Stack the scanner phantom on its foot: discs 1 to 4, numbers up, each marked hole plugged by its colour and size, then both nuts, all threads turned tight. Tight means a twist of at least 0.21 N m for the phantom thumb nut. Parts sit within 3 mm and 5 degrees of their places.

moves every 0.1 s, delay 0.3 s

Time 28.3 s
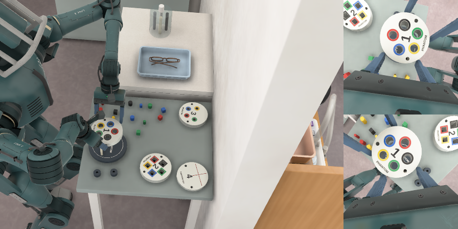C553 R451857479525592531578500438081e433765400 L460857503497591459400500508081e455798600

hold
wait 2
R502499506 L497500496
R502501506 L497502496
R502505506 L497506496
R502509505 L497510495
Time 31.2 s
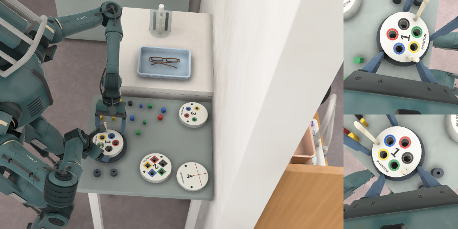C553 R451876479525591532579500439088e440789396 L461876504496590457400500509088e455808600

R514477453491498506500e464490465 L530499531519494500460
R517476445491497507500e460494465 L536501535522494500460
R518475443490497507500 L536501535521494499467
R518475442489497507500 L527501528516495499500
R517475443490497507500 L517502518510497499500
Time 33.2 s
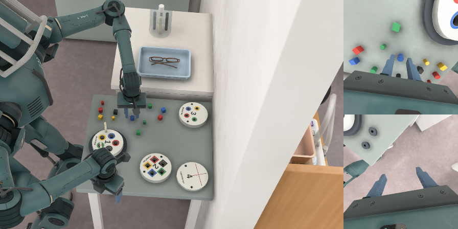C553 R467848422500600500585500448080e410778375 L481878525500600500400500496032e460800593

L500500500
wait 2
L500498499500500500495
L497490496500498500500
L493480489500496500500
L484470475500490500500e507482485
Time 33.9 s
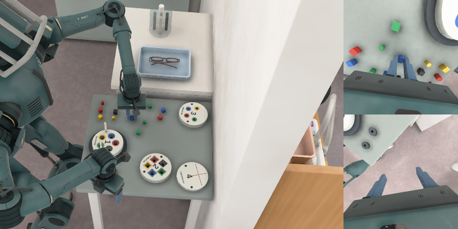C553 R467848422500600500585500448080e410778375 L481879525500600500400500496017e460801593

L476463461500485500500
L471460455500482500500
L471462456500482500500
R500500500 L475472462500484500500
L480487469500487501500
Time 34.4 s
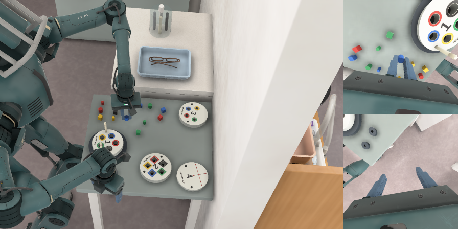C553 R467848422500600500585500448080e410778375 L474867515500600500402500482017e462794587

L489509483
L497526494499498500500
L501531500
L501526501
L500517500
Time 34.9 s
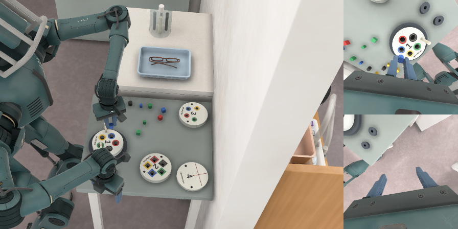C553 R467848422500600500585500448080e410778375 L463857498500600501409500458017e467789571

L500509500
L500504500
L500502500
hold
hold
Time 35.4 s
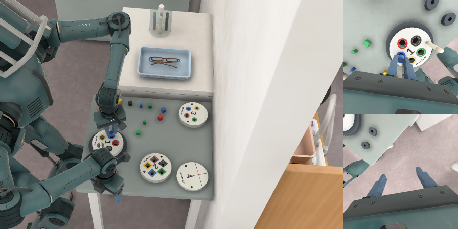C553 R467848422500600500585500448080e410778375 L463868498500600500409500458017e468795570

hold
L500501500
L500503500
L500505500
L500505500
L500507500
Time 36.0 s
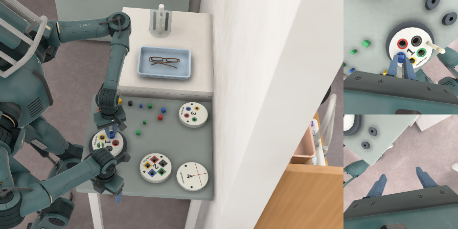C553 R467848422500600500585500448080e410778375 L463869498500600500409500458017e468796570

L500509500
L500507500
hold
hold
L500501500500500500510
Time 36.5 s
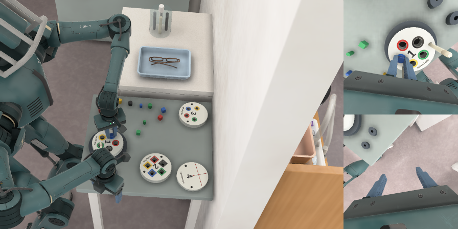C553 R467848422500600500585500448080e410778375 L463873498500600500409500458017e468798570

L500501500500500500507
hold
hold
L499495500e500493499
L499485500
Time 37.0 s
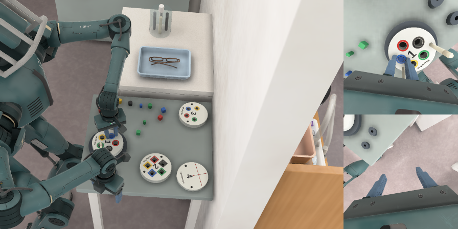C553 R467848422500600500585500448080e410778375 L463873498500600500409500458024e468798570

L500468500
L500451500
L500450510500502500500
L501465528501506500500
L503489544501510500508
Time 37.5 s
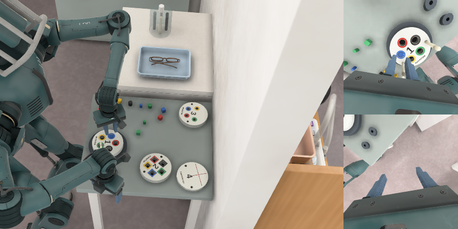C553 R467848422500600500585500448080e410778375 L462863498500600500409500458024e467793570

L504512553500512501500
L503526557500513501500
L503530558500513500500
L504530557501513500500
L504529556501513500500e464513543
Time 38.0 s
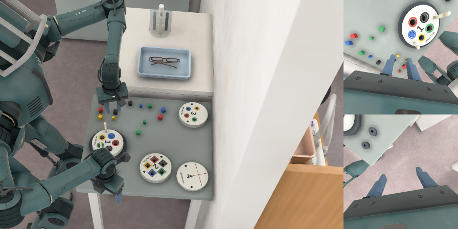C553 R467848422500600500585500448080e410778375 L464855517500600500404500473032e461788588

L502527546501511500500e469509533
L501523528500507500500
L501518512
L501512504501501500500
L501506501
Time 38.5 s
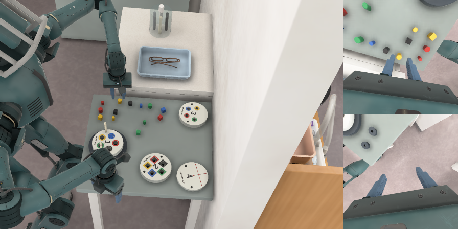C553 R467848422500600500585500448080e410778375 L466870545500600500400500494032e444797613

L500502500500500500500
L500501499
hold
L500500500
hold
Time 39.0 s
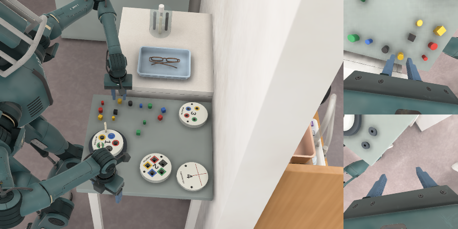C553 R467848422500600500585500448080e410778375 L466875546500600500400500496032e443799614

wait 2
L500504500
L500508500
L501510501
L501509501500500500481
L500505500
hold
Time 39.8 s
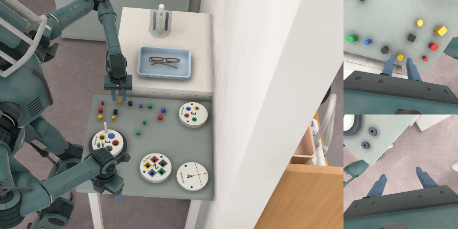C553 R467848422500600500585500448080e410778375 L466877546500600500400500496032e443800614

hold
L500498500
L499489497
L498479491500501500495
L494471474500502500500
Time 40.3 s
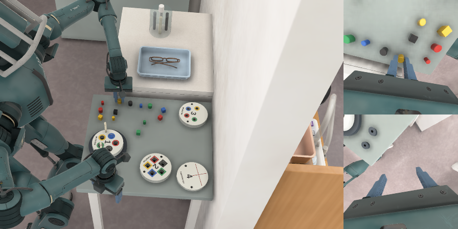C553 R467848422500600500585500448080e410778375 L466879546500600500400500496017e443801614

L490467456500503500500e528483471
L487466445500504500500e535480458
L487468443500504500500e534481451
L487469443500503500500e530481449
L486469442500503500500
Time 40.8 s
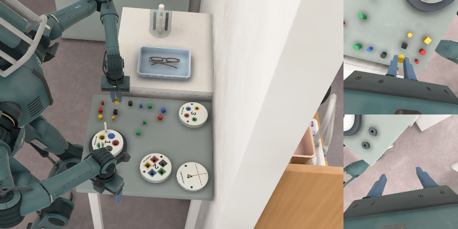C553 R467848422500600500585500448080e410778375 L464868536500600500400500499017e449796608

L486474444500504500500
L488483450499504501500
L492503465499503501500
L496522482
L499532493
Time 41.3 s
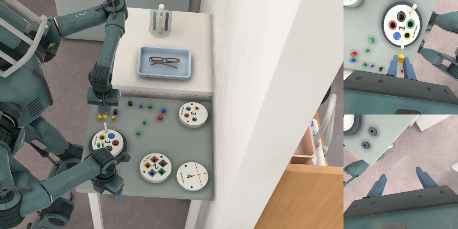C553 R467848422500600500585500448080e410778375 L456851506501600501400501506017e464786579

L500533498
L500530500
L500525501e501510496
L500517500
L501508500
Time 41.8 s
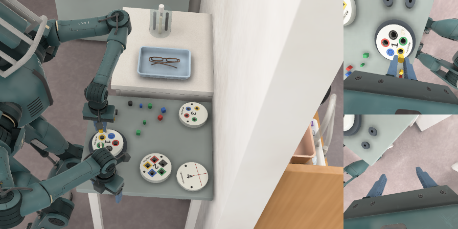C553 R467848422500600500585500448080e410778375 L454861495499600500400499508017e468792567

L501503500
L500502501
hold
hold
L500500500
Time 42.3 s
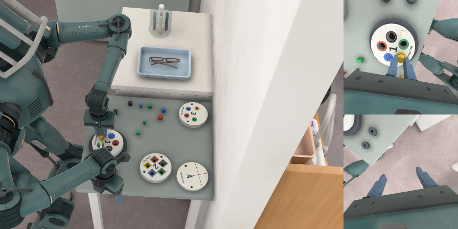C553 R467848422500600500585500448080e410779375 L454869495500600500400500508017e468795566

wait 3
L501501501
L501503501
L500505500
L500508500
L500510500
L500507500
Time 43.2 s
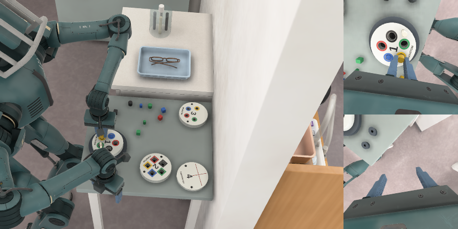C553 R467848422500600500585500448080e410779375 L454870496500600500400500508017e468795567

hold
hold
L500500500500500499510
L500500500500500499507
hold
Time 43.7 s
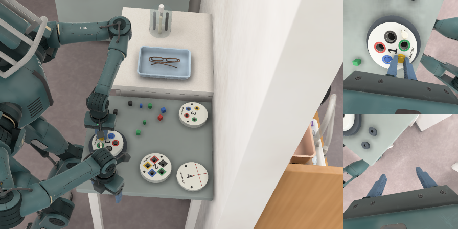C553 R467848422500600500585500448080e410779375 L454873496500600500400500508017e468797566

hold
L500495500500501501500
L500484500500502501500
L501468501500504500500
L500451502500507500500
L505452513500509500500
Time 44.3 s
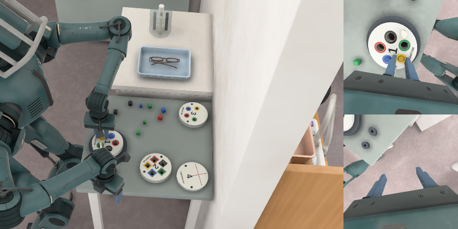C553 R467848422500600500585500448080e410779375 L454872496500600500400500509024e468797566

L515469532501511500500
L522494547501512500508
L525515552500511500500e482509552
L525527552500509500500
L524530552500508500500
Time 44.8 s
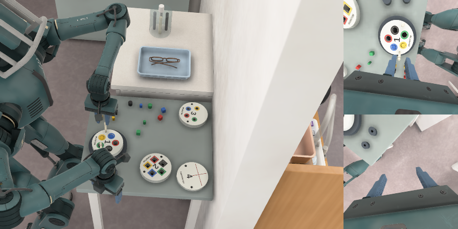C553 R467848422500600500585500448080e410779375 L457853502500600500403500522024e465787576

L524531552501508500500
L525530552501508500500
L521525544501507500500
L515518532500506500500
L508512518
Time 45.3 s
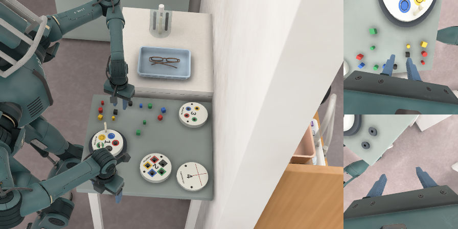C553 R467848422500600500585500448080e410778375 L470865530500600500408500539032e454795601

L504508507
L501505501
L500503499
hold
hold
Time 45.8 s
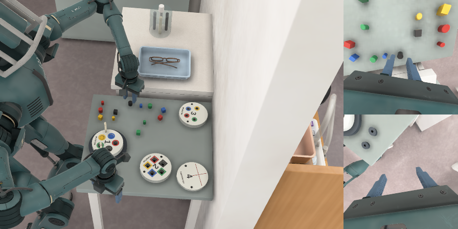C553 R467848422500600500585500448080e410778375 L478874544500600500411500546032e447800610

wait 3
L500504500
L500508500e502501498
L501511500e503500496
L501510500500501500481e503503498
L500506500e501503499
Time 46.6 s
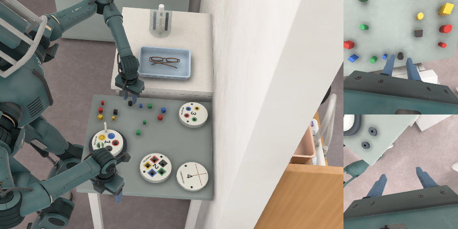C553 R467848422500600500585500448080e410778375 L478876544500600500411500546032e448800610

hold
hold
hold
hold
L500498500500500500495
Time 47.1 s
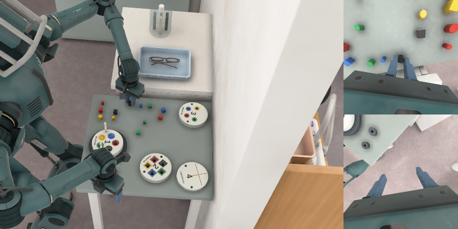C553 R467848422500600500585500448080e410778375 L478879544500600500412500547017e448801609

L500491499
L499482496
L496473483500502500500
L492469468500503500500
L488479454500503500500
L486492446500503500500e529494460
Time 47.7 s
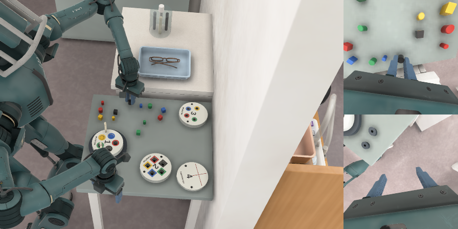C553 R467848422500600500585500448080e410778375 L478876544500600500412500547017e448799609

L485500442500503500500e530495452
L486500442500503500500e527500448
L486500442500503500500e523502446
L485500442e518501447
L485500444499502500500
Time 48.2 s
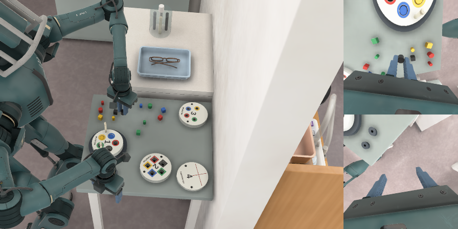C553 R467848422500600500585500448080e410778375 L471867520500600500414500552017e460795592

L487499447499503500500
L490501461
L494503475
L498505489499501499500
L499505497
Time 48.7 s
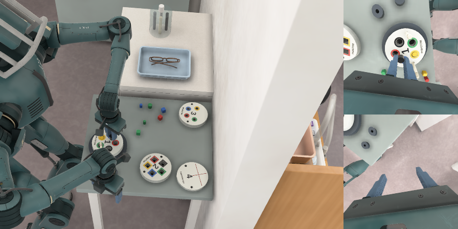C553 R467848422500600500585500448080e410779375 L463867490500600500417500556017e469796562

L500504500500500500500
hold
L500501500
hold
hold
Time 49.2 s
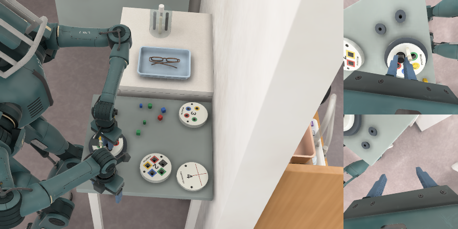C553 R467848422500600500585500448080e410779375 L461869483500600500418501557017e469798556

L501501500
L501503500
L500504500
L500505500
L500508500
L500510500
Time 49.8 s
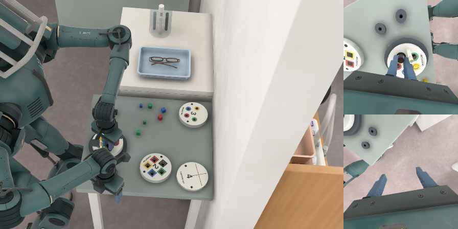C553 R467848422500600500585500448080e410779375 L461870483500600500418500557017e469798555

L500507500
hold
hold
L500501500500500500510
L500501500500500500507
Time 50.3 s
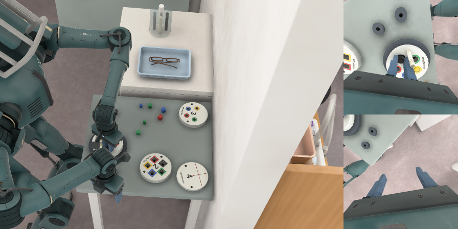C553 R467848422500600500585500448080e410779375 L461873483500600500418500557017e469800555

hold
hold
L499495501
L499484501
L499468505500499500500
L496453513500497500500
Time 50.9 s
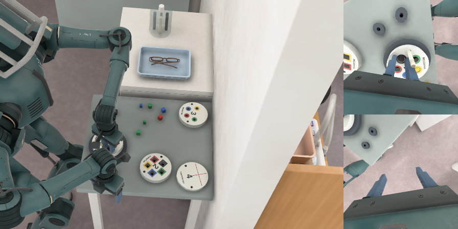C553 R467848422500600500585500448080e410779375 L462873483500600500418500557023e469800555

L492456529500496500508
L486475547500497500500
L483494559500497500500e487491558
L482504563500497501500
L482510564501497501500
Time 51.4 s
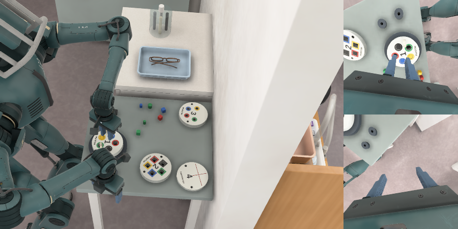C553 R467848422500600500585500448080e410779375 L460856489500600500416501554024e468791563

L482516562501498501500
L484524553501498500500
L488533538500497500500
L494536521
L498532509
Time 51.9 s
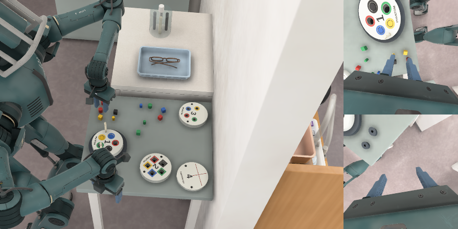C553 R467848422500600500585500448080e410778375 L451858522500600500413501550032e458792596

L499523504501499500500
L500513501
L500506500
L500502500
L500501500
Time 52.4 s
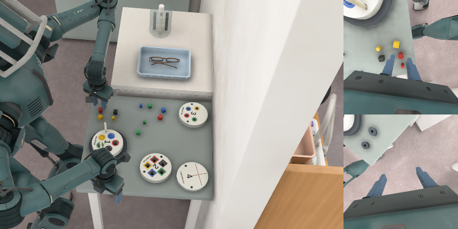C553 R467848422500600500585500448080e410778375 L448873533500600500412500547032e451801606

hold
hold
hold
L500504500
L500508501e501500499
L500510502
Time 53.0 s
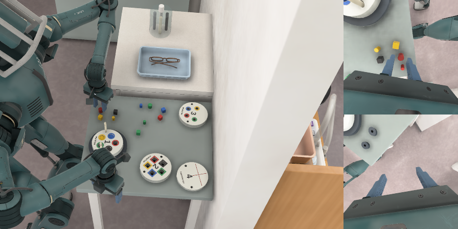C553 R467848422500600500585500448080e410778375 L448875533500600500412500547032e451802605

L500509501500500500481
L500505501
hold
L500500500
hold
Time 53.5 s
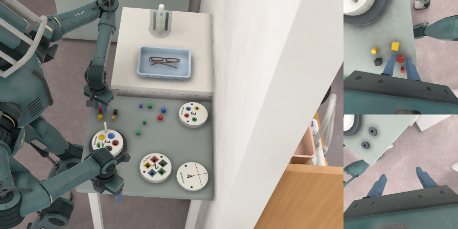C553 R467848422500600500585500448080e410778375 L448879533500600500411500547025e452803605

hold
L500498500500500500495
L500490499
L502478497500501500500
L506463488500502500500
L511453476500502500500
L517458462500503501500
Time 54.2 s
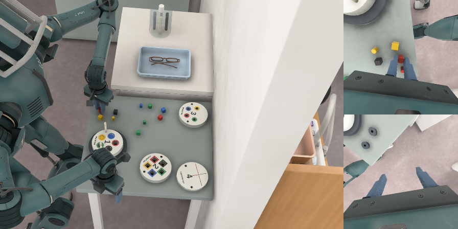C553 R467848422500600500585500448080e410778375 L448878533500600500411500547017e451803605

L522467453500503501500e526479455
L524474448500502500500e525482449
L525476446500502499500e521486448
L524484447499503499500e516491451
L522493452499503500500e512498454
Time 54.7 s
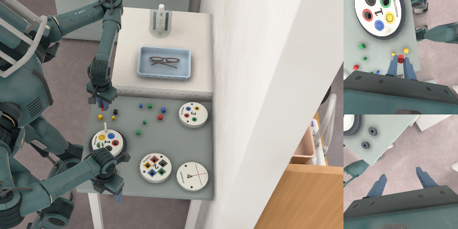C553 R467848422500600500585500448080e410778375 L455858518500600500414499551017e460792592

L517508465500502500500
L511522479500502499500
L506530490499502499500
L502532497
L500529500500501500500
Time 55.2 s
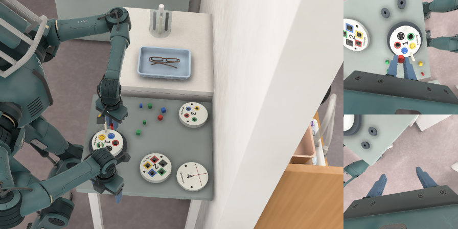C553 R467848422500600500585500448080e410778375 L466852493499600501416499554017e467789567

L500524500500501500500
L500515500
L500509501
L500504500
L500502500
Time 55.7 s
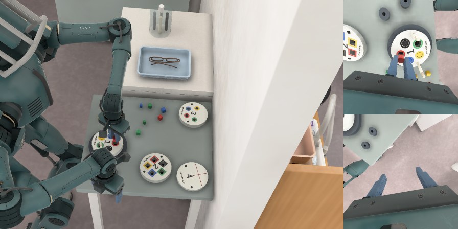C553 R467848422500600500585500448080e410778375 L467867490500600500417500556017e469797563

hold
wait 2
L500501500
L500502500
L500504500
L500505500
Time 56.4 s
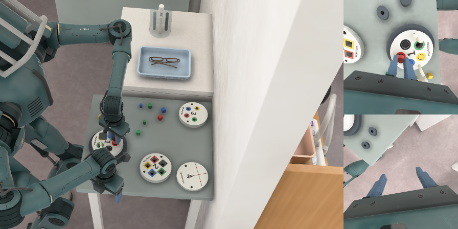C553 R467848422500600500585500448080e410778375 L467869490500600500417500556017e469798563

L500508500
L500509500
L500506500
hold
hold
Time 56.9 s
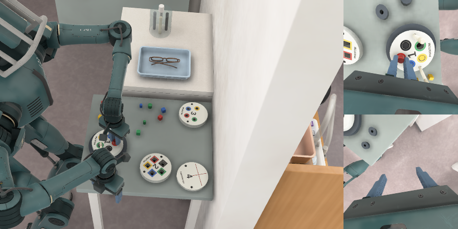C553 R467848422500600500585500448080e410778375 L467872490500600500417500556017e469800563

L500501500500500500510
L500501500500500500507
hold
hold
L501498503500499500500
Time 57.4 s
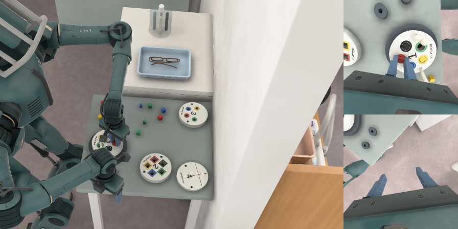C553 R467848422500600500585500448080e410778375 L467873490500600500417500556022e469800563

L504492508500495500500
L512491521500490499508
L522496538500486500500
L529502550500484500500
L531503554500482500500
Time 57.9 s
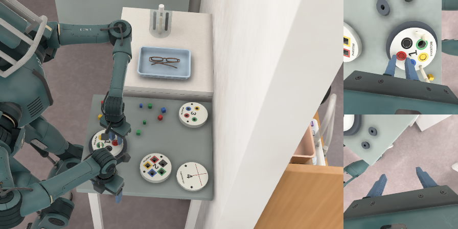C553 R467848422500600500585500448080e410778375 L469871492500600500415500552024e469800564

L531503555500482500500e484498542
L531503555500482500500e483498538
L531503553500482500500e483499533
L531503553500483500500
L526503546500485500500
